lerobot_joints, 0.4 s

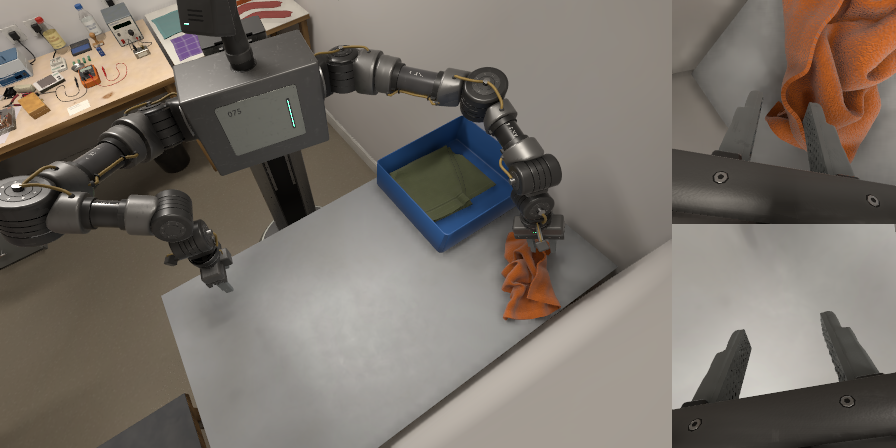R joints 115 35 -117 127 -68 9 90, 433 -237 181, 0 0 -100, -100 2 0, 60. L joints 94 48 -112 59 -61 -12 -121, 660 603 120, 32 35 -88, -59 -66 -47, 36. Torso joints 714. Camera 897 -15 996, -52 11 -85, 35 93 -9
{"right_j1.pos": 115.4, "right_j2.pos": 34.6, "right_j3.pos": -117.3, "right_j4.pos": 127.0, "right_j5.pos": -67.8, "right_j6.pos": 9.1, "right_j7.pos": 90.4, "right_grip.pos": 54, "left_j1.pos": 94.2, "left_j2.pos": 48.2, "left_j3.pos": -111.7, "left_j4.pos": 58.6, "left_j5.pos": -61.2, "left_j6.pos": -12.1, "left_j7.pos": -120.5, "left_grip.pos": 32, "t1.pos": 714.5}

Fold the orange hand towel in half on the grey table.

{"right_j1.pos": 115.4, "right_j2.pos": 34.6, "right_j3.pos": -117.3, "right_j4.pos": 126.9, "right_j5.pos": -67.8, "right_j6.pos": 9.2, "right_j7.pos": 90.4, "right_grip.pos": 54, "left_j1.pos": 90.8, "left_j2.pos": 46.0, "left_j3.pos": -112.4, "left_j4.pos": 52.1, "left_j5.pos": -57.2, "left_j6.pos": -9.7, "left_j7.pos": -123.3, "left_grip.pos": 32, "t1.pos": 714.5}
